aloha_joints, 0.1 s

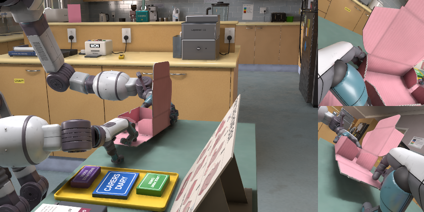R joints 8 25 1 102 91 -59 -73, 559 -197 813, 30 50 -81, 41 70 58, 38, tips 22 18 143, 23 98 145, 8 54 93. L joints 17 29 -12 93 95 -52 0, 597 129 827, -18 -90 -41, -98 20 0, 119, tips 18 18 149, 30 -137 147, 7 -137 153. Torso joints 539. Base. Camera 820 -1329 1269, -13 96 -26, 99 13 -2
[0.296, 0.498, -0.214, 1.615, 1.650, -0.913, 0.001, 1.00, 0.018, 0.018, 0.149, 0.030, -0.137, 0.147, 0.007, -0.137, 0.153, 0.134, 0.432, 0.024, 1.779, 1.584, -1.038, -1.270, 0.32, 0.022, 0.018, 0.143, 0.023, 0.098, 0.145, 0.008, 0.054, 0.093, 0.539, 0.000, 0.000, 0.000]

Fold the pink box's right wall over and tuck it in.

[0.295, 0.497, -0.212, 1.613, 1.654, -0.915, -0.003, 1.00, 0.018, 0.000, 0.152, 0.030, -0.131, 0.149, 0.007, -0.122, 0.155, 0.144, 0.415, -0.006, 1.790, 1.549, -1.017, -1.246, 0.32, 0.023, 0.018, 0.144, 0.023, 0.099, 0.145, 0.008, 0.054, 0.092, 0.539, 0.000, 0.000, 0.000]
